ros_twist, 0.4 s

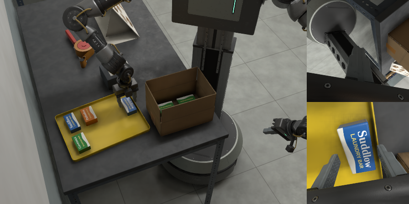R 343 -335 49, 3 3 -100, -68 74 0, 67. L 367 318 83, -27 -64 -72, 7 -76 65, 0. Base. Camera 1387 127 1397, -61 -19 -77, -28 96 -2

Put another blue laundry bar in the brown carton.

right_twist: {linear: {x: 0.001, y: 0.001, z: -0.020}, angular: {x: 0.00, y: 0.00, z: 0.00}}
right_gripper: {position: 0.067}
left_twist: {linear: {x: 0.000, y: 0.000, z: 0.000}, angular: {x: 0.00, y: 0.00, z: 0.00}}
left_gripper: {position: 0.000}
cmd_vel: {linear: {x: 0.000, y: 0.000}, angular: {z: 0.000}}
